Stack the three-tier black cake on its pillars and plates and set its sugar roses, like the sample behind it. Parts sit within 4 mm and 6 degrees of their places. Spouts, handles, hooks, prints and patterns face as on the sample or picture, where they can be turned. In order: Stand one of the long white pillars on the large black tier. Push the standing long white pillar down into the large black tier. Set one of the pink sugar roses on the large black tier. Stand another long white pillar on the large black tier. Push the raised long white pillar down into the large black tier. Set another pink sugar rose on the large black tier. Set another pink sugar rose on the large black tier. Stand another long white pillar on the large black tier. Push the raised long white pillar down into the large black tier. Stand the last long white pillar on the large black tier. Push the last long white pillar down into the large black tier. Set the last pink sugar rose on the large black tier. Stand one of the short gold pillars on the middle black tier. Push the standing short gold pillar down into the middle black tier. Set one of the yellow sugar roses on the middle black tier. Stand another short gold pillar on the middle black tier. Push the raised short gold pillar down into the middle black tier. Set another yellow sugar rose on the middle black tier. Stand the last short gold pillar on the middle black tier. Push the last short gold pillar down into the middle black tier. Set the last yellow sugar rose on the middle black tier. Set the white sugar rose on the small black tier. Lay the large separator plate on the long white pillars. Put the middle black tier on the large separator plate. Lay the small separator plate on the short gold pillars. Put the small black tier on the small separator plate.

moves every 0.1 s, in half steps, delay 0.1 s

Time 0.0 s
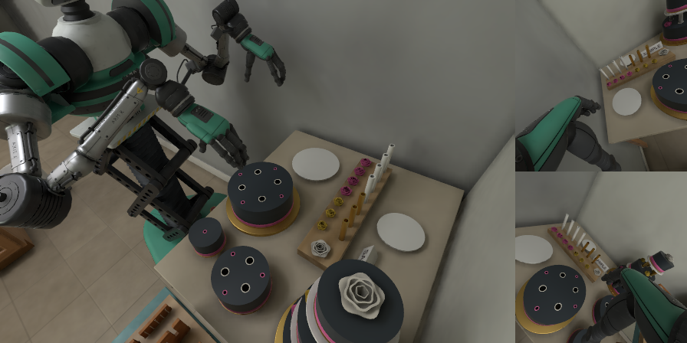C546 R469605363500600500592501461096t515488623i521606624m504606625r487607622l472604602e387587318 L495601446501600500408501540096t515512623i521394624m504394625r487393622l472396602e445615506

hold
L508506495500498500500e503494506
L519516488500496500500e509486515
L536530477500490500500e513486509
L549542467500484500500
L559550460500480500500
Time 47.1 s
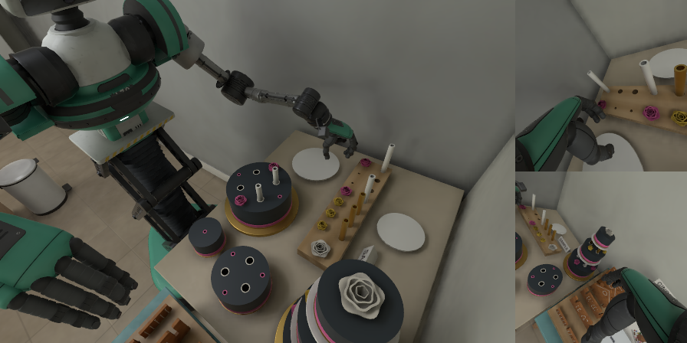C546 R439580279500600500597500476096t515488623i521606624m504606625r487607622l472604602e342572297 L553645396499600500401499489047t515485625i524423625m507422625r490460566l478461560e472613459

L600528517
L592526516
L571520511
L549514508
L524506504500500498500
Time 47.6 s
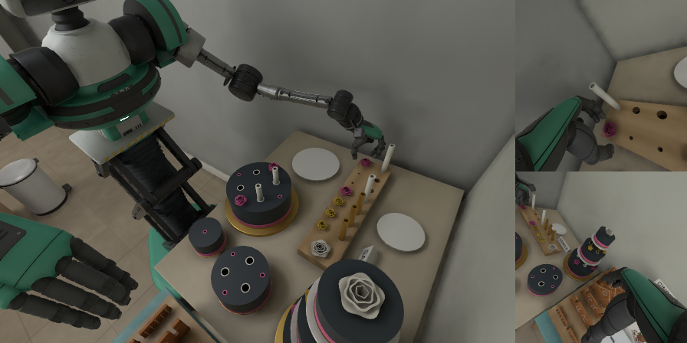C546 R439580279500600500597500476096t515488623i521606624m504606625r487607622l472604602e342572297 L575652400499600500401499489047t515485625i524423625m507422625r490460566l478461560e481604449

L508502503
hold
hold
hold
L500516500t500494500i500504501m500505500
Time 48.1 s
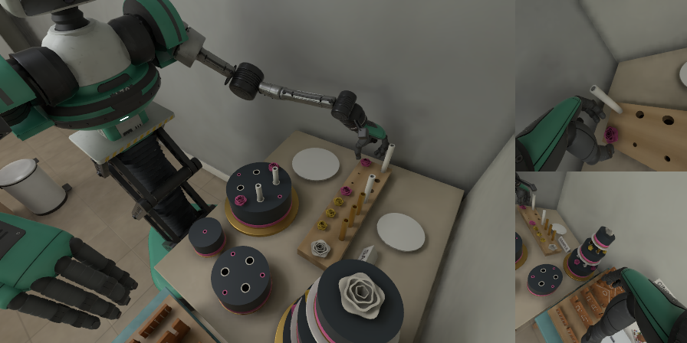C546 R439580279500600500597500476096t515488623i521606624m504606625r487607622l472604602e342572297 L577652400500600500401500489047t515485625i524423625m507422625r490460566l478461560e482602447

L500532502500498500500
L500538502i500505500m500505500
L500532502t500495500i500507500m500505500
L500520500t500495500i500507500m500505500
Li500506500m500505500
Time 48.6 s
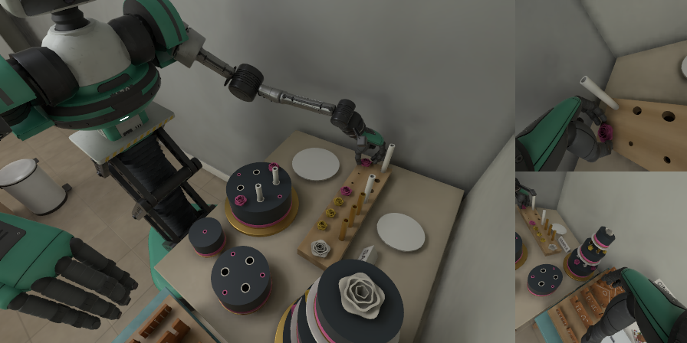C546 R439580279500600500597500476096t515488623i521606624m504606625r487607622l472604602e342572297 L577659401500600500401500488033t515478625i524430626m507429625r490460566l478461560e481603445

Lt500495500i500507500m500505500
Lt500500499i500507500m500505500
Lt500497499i499502499m500501499
L500496502t501492498i499502498m500502498r500500499l501499499
L500478500t501486497i499503498m500502498r500500497l501500497
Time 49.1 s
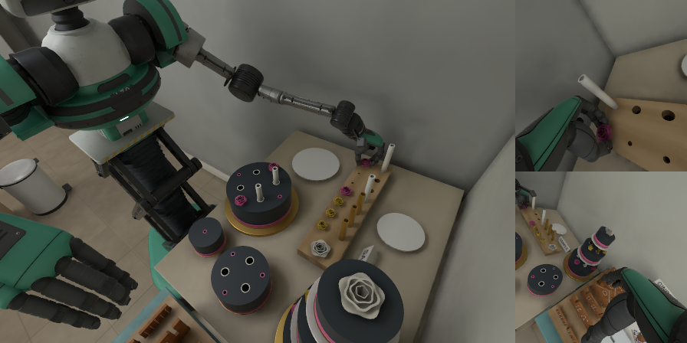C546 R439580279500600500597500476096t515488623i521606624m504606625r487607622l472604602e342572297 L577660400500600500401500488028t515477624i524436626m507434625r490460566l478461560e481603445

L498458500t501486497i499506499m500505499
L496438500r500500497l501500497
L490428499i499507498r500500497l501500497e506496524
L469420493m499506498
L445420489r500500497l500500498
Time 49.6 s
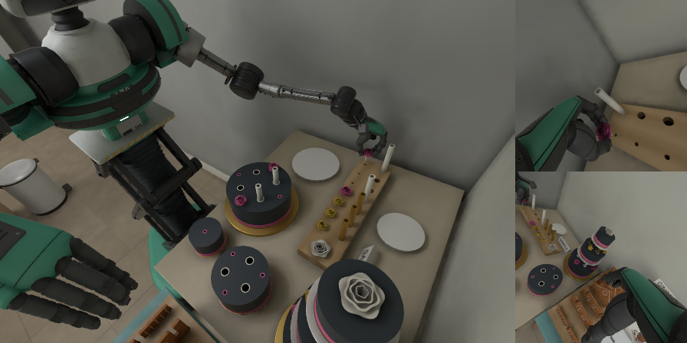C546 R439580279500600500597500476096t515488623i521606624m504606625r487607622l472604602e342572297 L576647400500600500401500488026t515475624i524435626m507433626r490460562l479461555e482603448

L420432487r500499497l500500498
L404448485
L392466484m500505498r500499497l500499498
L388476484
L388484482
